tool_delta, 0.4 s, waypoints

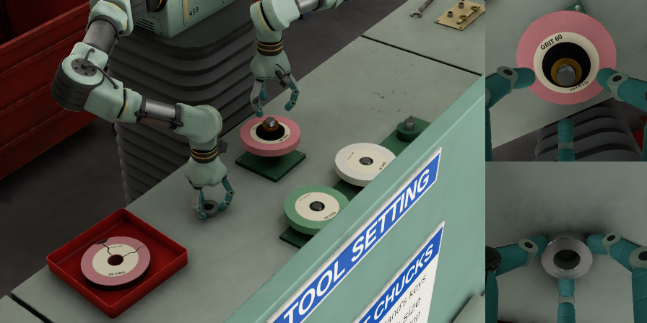R -114 1209 1404, 0 100 0, 58 0 -82, 43, tips 0 -29 146, 26 15 146, -25 15 147. L 38 1052 1596, 0 100 0, -63 0 -78, 67, tips 0 41 146, 36 -21 146, -36 -21 146. Base. Camera 1226, -2 61 79, 100 3 0

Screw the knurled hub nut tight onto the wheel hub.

R556484430500500485484t500532483i463479475m537477473 L489431481500500500501t500500500i501500500m500500500 B500500500
